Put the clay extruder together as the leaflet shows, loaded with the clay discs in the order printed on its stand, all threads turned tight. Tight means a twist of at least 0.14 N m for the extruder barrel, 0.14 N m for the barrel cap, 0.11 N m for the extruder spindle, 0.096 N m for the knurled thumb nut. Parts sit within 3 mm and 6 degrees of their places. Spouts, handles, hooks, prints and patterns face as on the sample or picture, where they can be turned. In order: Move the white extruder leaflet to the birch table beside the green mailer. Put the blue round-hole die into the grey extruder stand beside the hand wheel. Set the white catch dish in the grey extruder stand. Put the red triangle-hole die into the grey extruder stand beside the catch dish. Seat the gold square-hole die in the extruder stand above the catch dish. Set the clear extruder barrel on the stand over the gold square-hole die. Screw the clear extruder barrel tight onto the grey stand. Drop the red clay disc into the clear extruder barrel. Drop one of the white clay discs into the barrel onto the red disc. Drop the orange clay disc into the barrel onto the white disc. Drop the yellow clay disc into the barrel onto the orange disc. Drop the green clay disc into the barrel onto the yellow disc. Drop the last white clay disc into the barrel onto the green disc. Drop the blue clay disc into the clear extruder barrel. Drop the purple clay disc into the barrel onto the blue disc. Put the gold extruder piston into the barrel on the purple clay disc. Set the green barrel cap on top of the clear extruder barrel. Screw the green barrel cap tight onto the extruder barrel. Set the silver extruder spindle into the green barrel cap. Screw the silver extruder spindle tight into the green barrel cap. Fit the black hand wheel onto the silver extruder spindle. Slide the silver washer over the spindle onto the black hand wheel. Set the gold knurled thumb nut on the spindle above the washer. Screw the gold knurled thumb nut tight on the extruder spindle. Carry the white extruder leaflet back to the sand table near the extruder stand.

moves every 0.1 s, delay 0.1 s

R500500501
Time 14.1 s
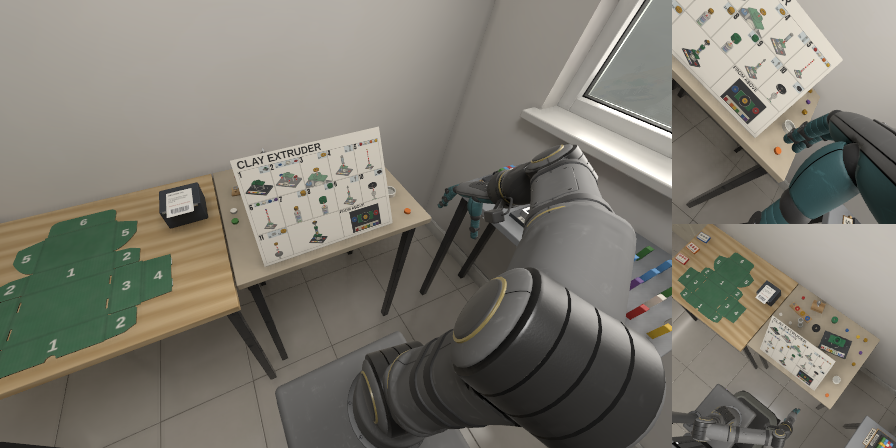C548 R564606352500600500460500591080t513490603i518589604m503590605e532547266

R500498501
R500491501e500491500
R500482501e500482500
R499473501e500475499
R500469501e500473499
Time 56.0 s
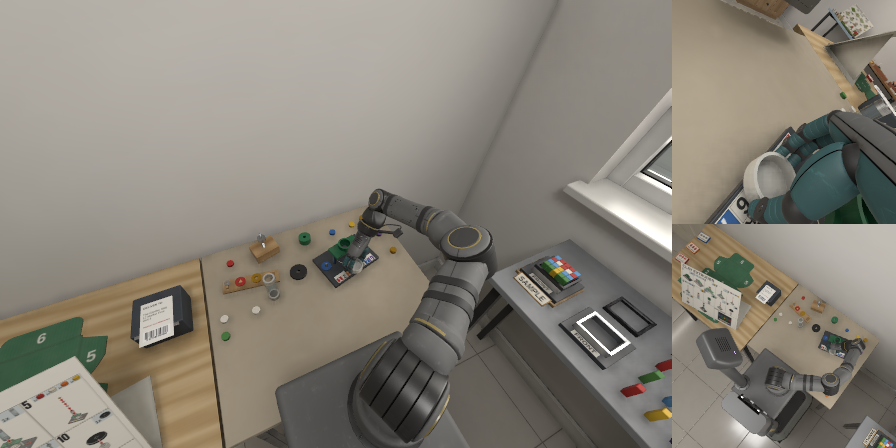C548 R514680372497600498430497429042t513511605i517566606m503566605e561605328

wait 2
Rt500506499i500496499m500498499
R500500500500499500500t501500500i500500501m500500501
Rt500499500i500501500m500501500
Rt500499500i500502500m500502500
R502500498502500502500t500498500i500502499m500502499
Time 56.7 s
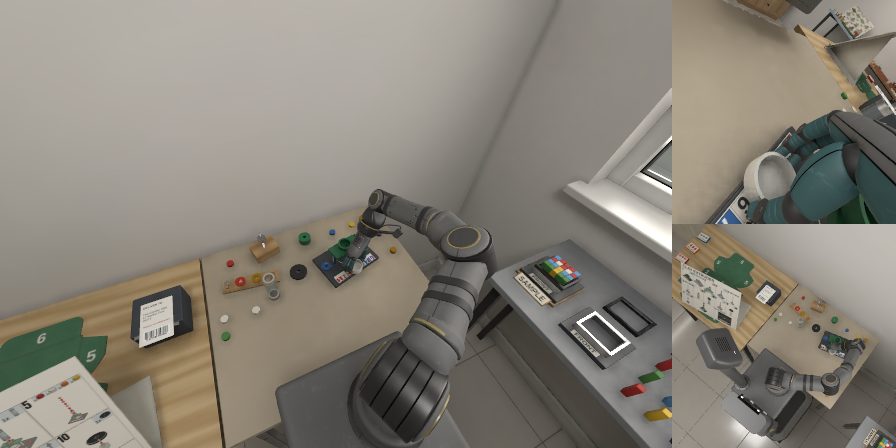C548 R514680372497600498430497429044t513510605i517567606m503567606e561605328

R504500495505501504500t500497500i500503500m500503500
R506500493509501507500t500494500i500507500m500506500
R507499491513500510500t500496500i500505500
R508499490515500512500
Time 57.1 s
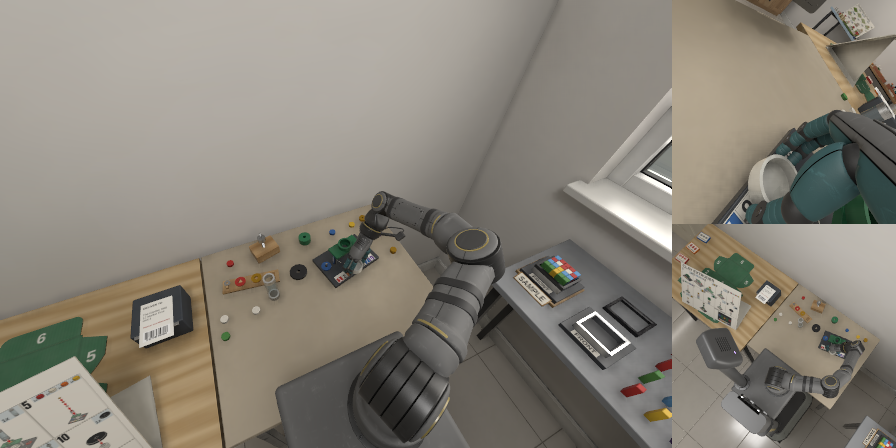C548 R515681371494600503430497429052t513506605i517571606m503570605e564604325

R508499489516500513500
R508500490516500513500t499500500m501501500
R507500490516500512500
R507500492513500510500e522511469
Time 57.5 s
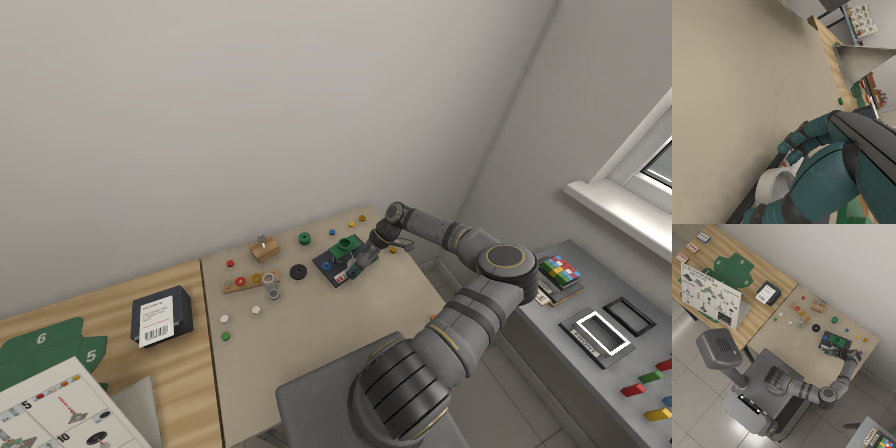C548 R517680368479596521430500429057t513504605i517574606m503574605e574604315

R505499493510500508500e516508475
R503499496e509505485
Re504503493
hold
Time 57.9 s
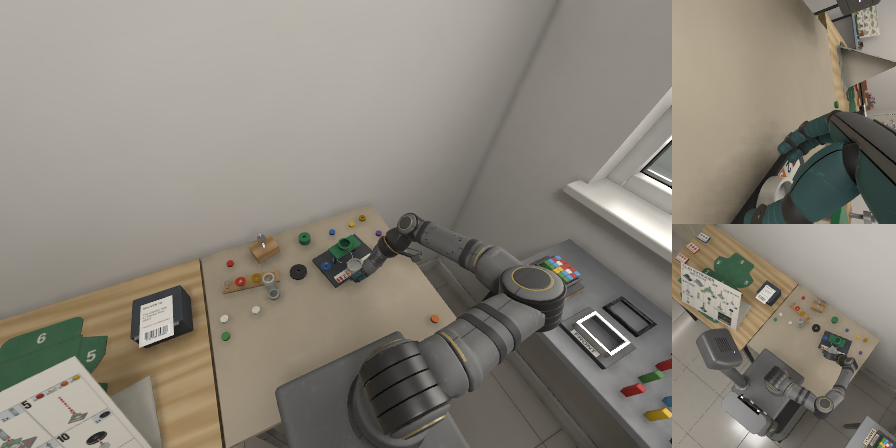C548 R519680366470590533430503429057t512504605i517574606m504574605e580606306

hold
hold
R500500500t500504500i500496500m500494500
Rt500509500i500490500m500489500
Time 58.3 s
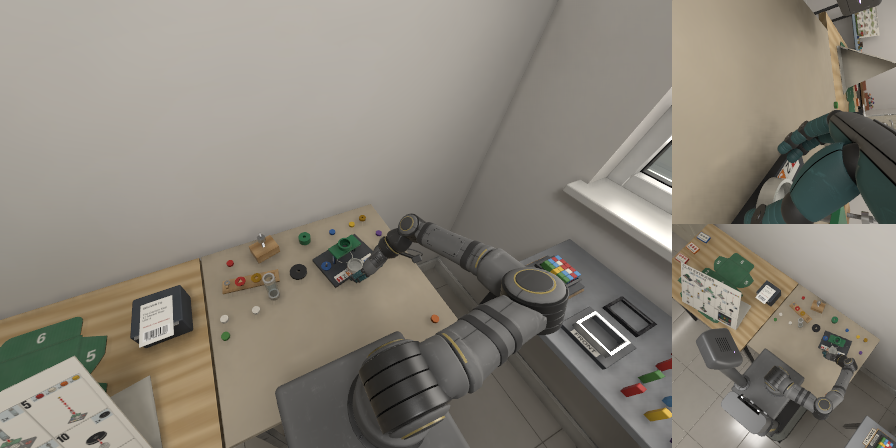C548 R519680366470589533430503429057t512504605i517574606m504574605e581607305

R500500500500499500500t500510500i500489500m500488500
Rt500510500i500489500m500493500
Rt500509500i500494500m500495500
R500500501500499500500t500501499i500497499
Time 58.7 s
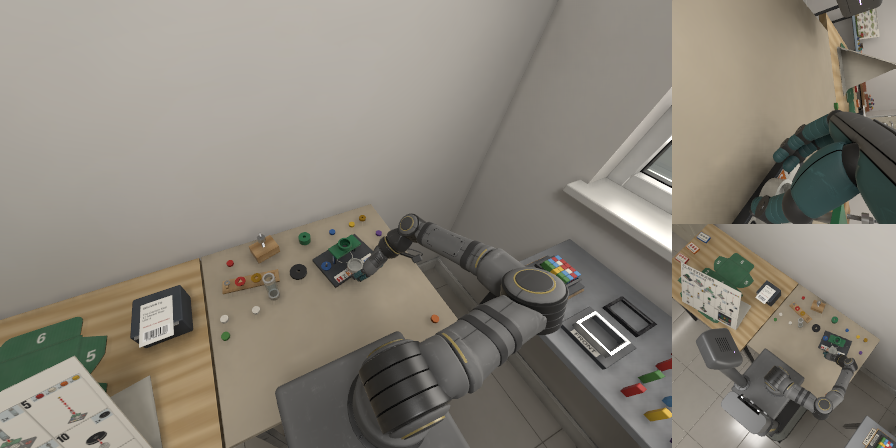C548 R519680365469589533430503428033t513515605i517561606m504562605e581607305

R498500503500500500500t501505499i500494499m500495499
R495500506500501500500t500501500i500499500m500499500
R492500510t500505500i500498500m500499500
R489500514t500501500i500502500m500501500
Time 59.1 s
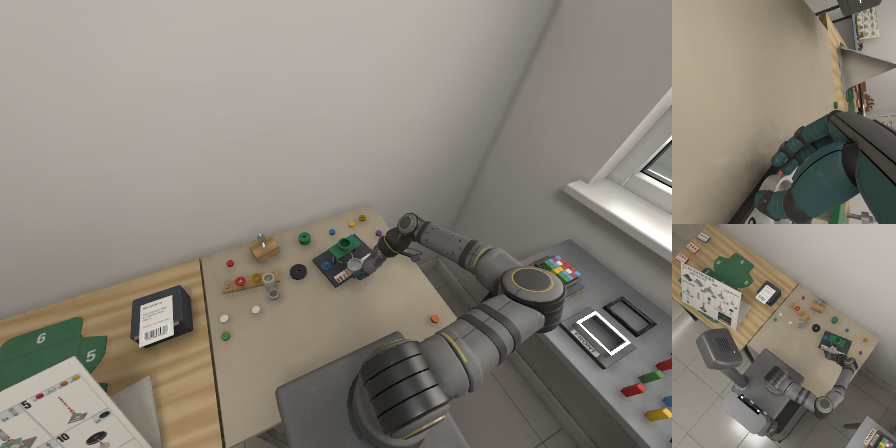C548 R518680367469589533430503428026t513519604i517557605m504558605e580607306

R487500517
R486500518t500499500
R486500518
R487500516
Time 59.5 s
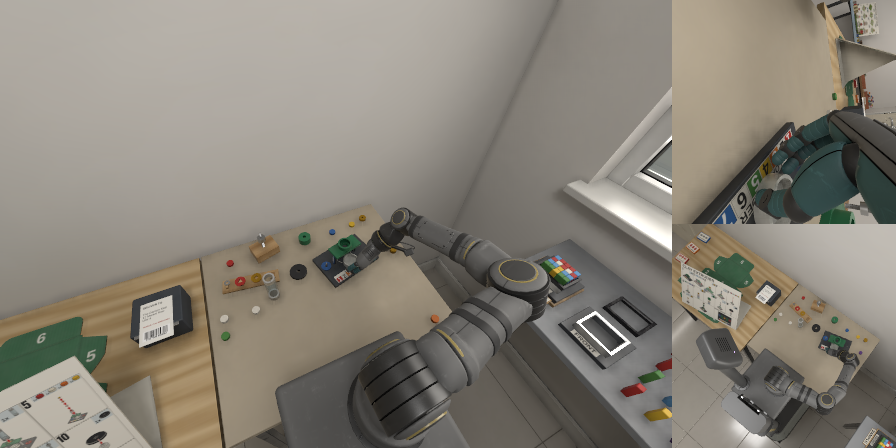C548 R514680372470589533430502429026t513520604i517558605m504559605e577608311

R490500513
R492500510
hold
hold
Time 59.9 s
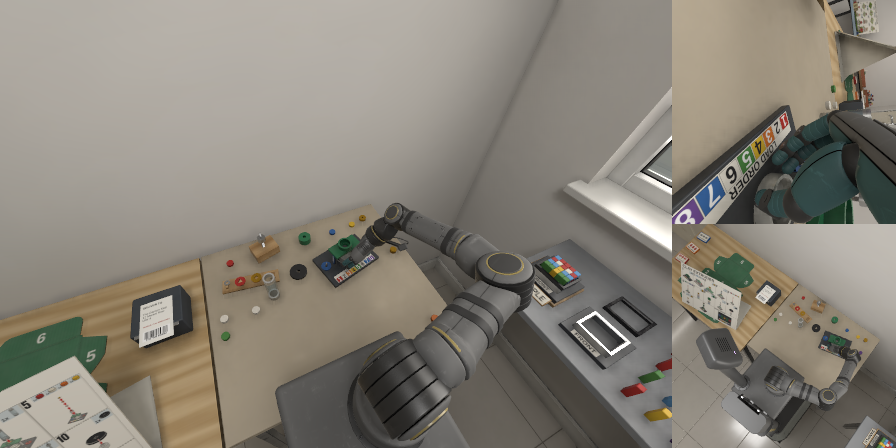C548 R511680376469589533430503429026t513520604i517558605m504559605e574609316

hold
hold
R499500502
R498500502
R498500502
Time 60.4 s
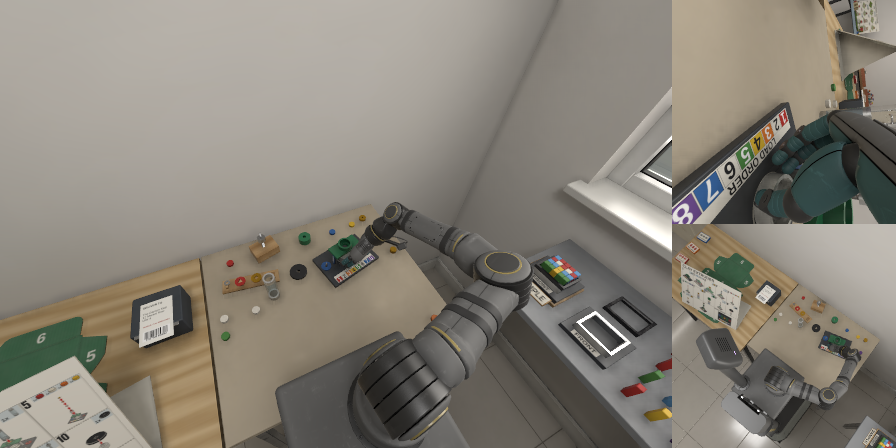C548 R511680377470589533430503429026t513520604i517558605m504559605e574609316

hold
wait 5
R500499500500499500500
R503495496
R507490492
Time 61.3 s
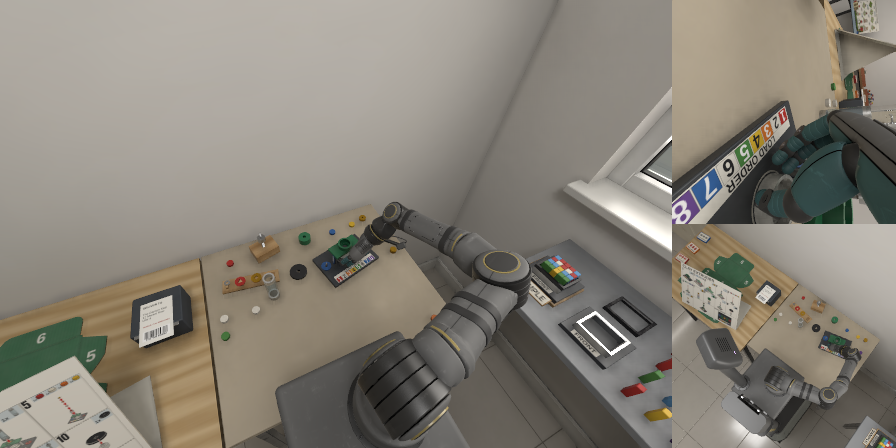C548 R510680377469589533430503429026t513520604i517558605m504559605e573609317

R510478487
R511466486
R508457488500501500500
R505455493
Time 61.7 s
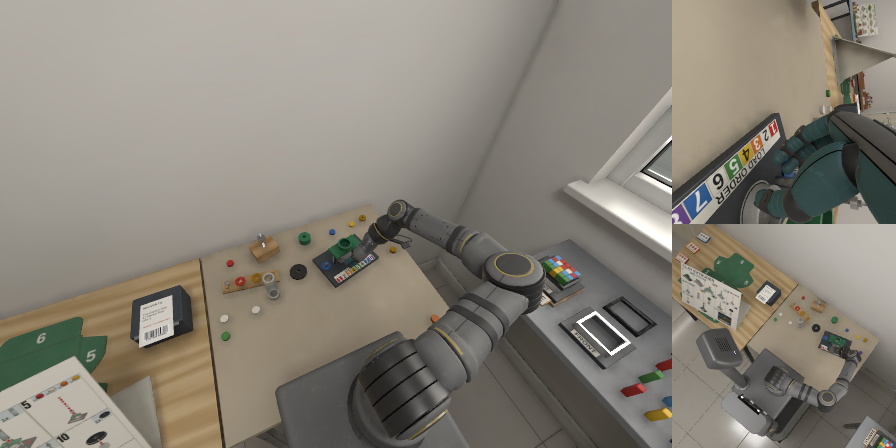C548 R513674374469589533430503428026t513520604i517558605m504559605e576605312

R502462498
R500472501499500500500
R499484502
hold
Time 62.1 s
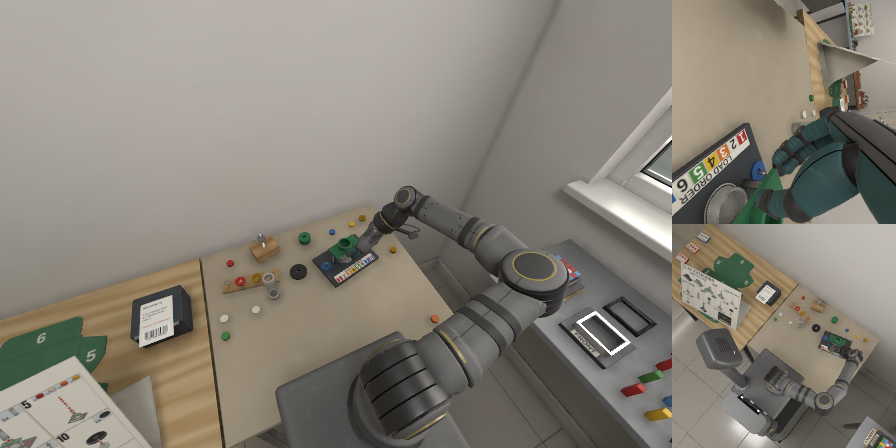C548 R514661372470589534430503429026t513520604i517558605m504559605e577598309

hold
hold
R500500500
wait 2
B501500500
B509501500
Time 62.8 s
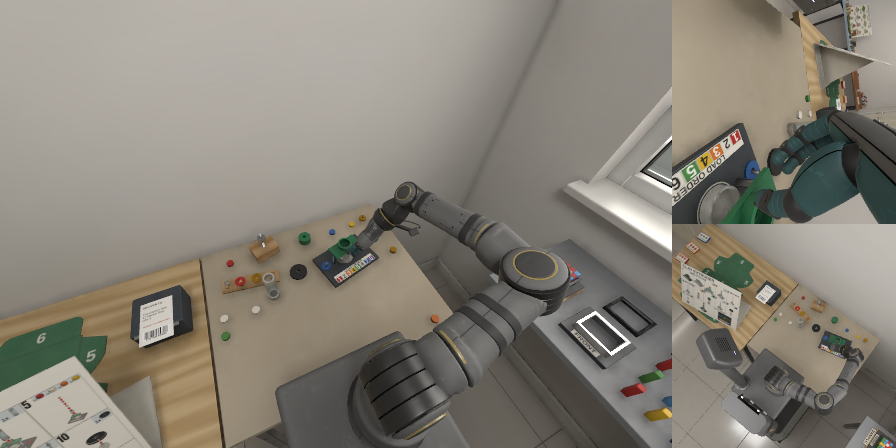C548 R514659372470589533430502429026t513520604i517558605m504559605e577597309

B524501500
B539502500
B545503500
B542503500
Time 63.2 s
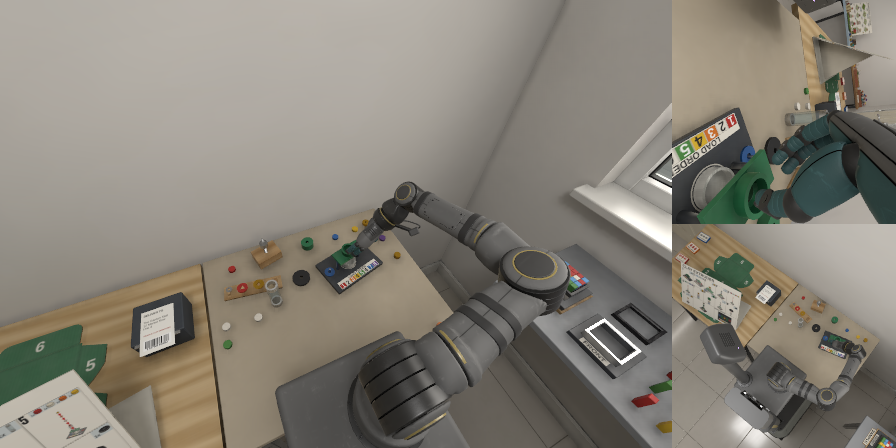C548 R514659373470589533430503429026t513520604i517558605m504559605e576597310

B530501500
B513500499
hold
hold
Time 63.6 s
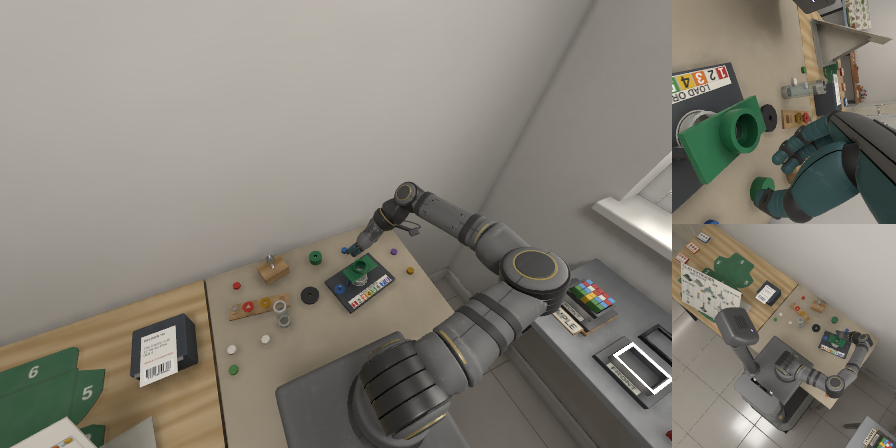C548 R515659371470590533430502429026t513520604i517558605m504559605e578597307

hold
hold
hold
hold
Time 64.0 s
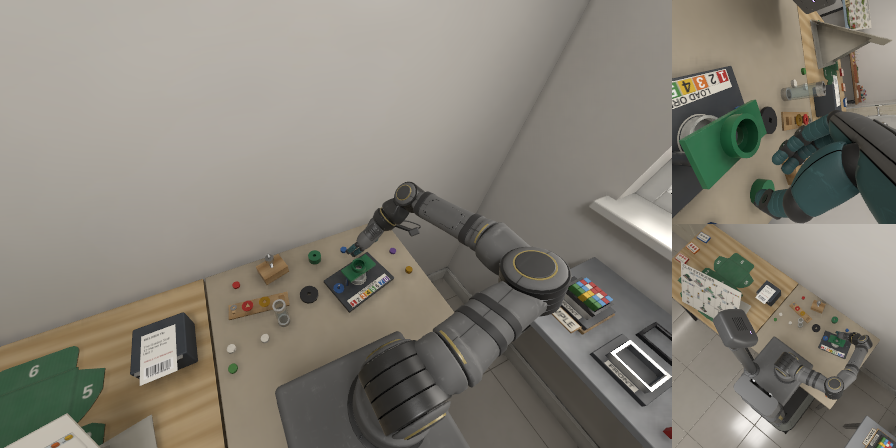C548 R514659372470589533430503429026t513520604i517558605m504559605e577597309

R500491500
R500480500
R500464500
R500451500
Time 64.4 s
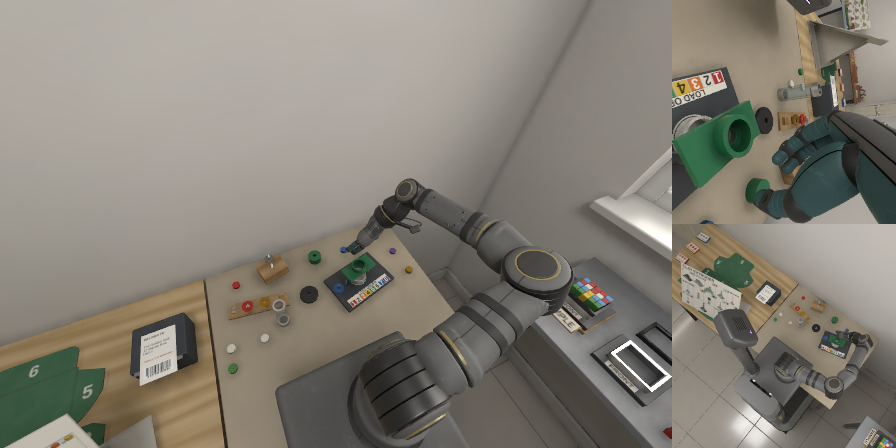C548 R514655372470589533430503429026t513520604i517558605m504559605e577596308

R499441501
R499436501
R499434500
R499434500
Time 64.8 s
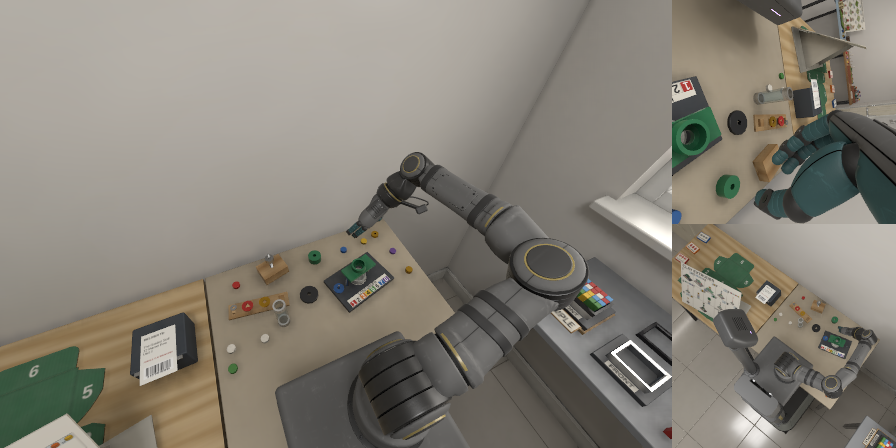C548 R514635372470589533430503429026t513520604i517558605m504559605e575588306

R499434500
R499434500
R500434500
R500434500
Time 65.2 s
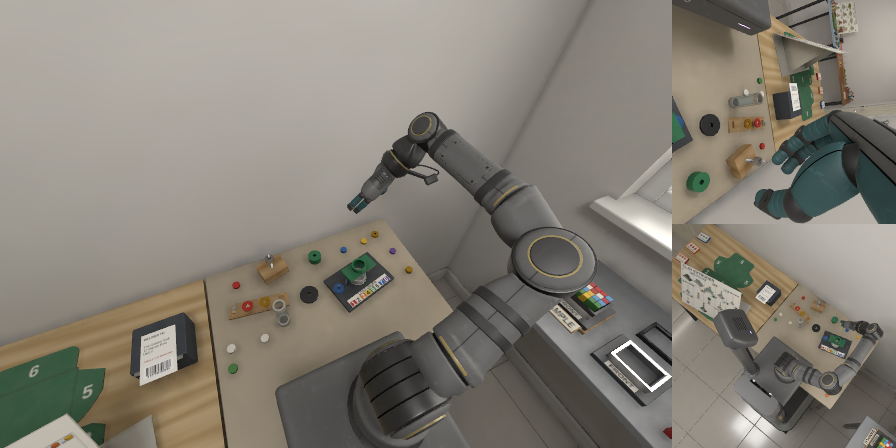C548 R514612372470589533430503429026t513520604i517558605m504559605e572580305

R500436501
R499439501
R499450501
R499464500
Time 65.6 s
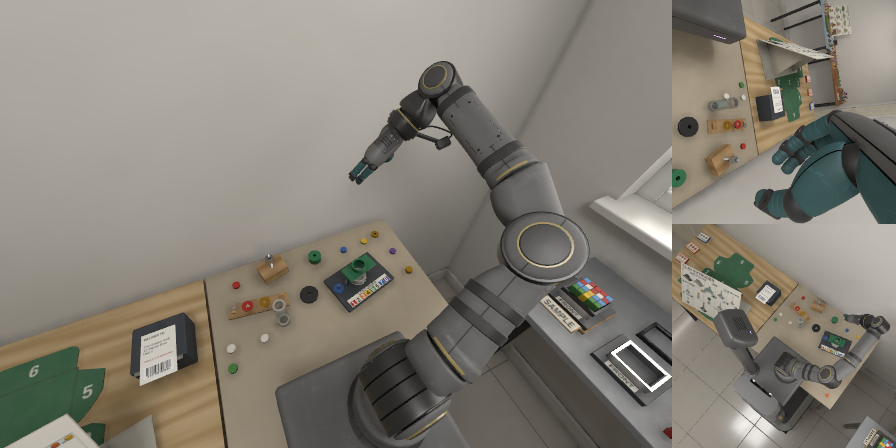C548 R514591372470589533430503429026t513520604i517558605m504559605e566573306

R500480500
R500491501
R500497501
hold
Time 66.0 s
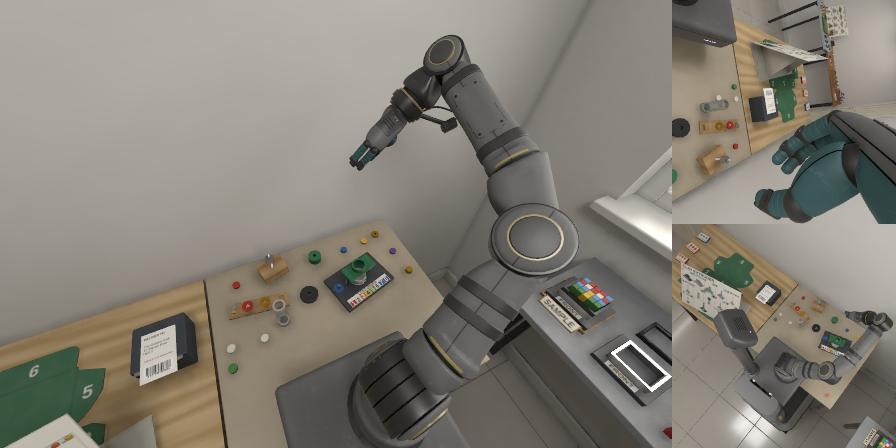C548 R514584372470589533430502429026t513520604i517558605m504559605e562571308

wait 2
R497502501499501499500
R492506502497502497500e498502504
R483513503494505494500e493500508
R474521504491508490500e488498511
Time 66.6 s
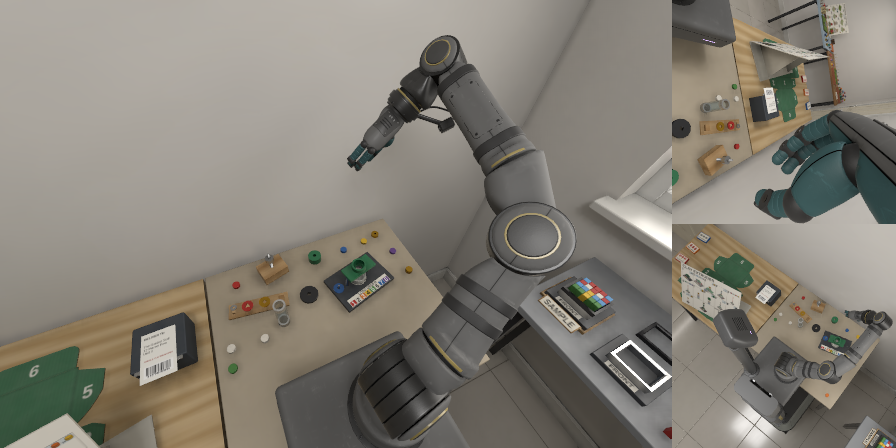C548 R513585372472591532429503430026t513520604i517558605m504559605e561571308

R464529504488512485500e481495513
R456537503487516481500e475493515
R450544500486519477500e469492516
R446550496487523474500e464490515
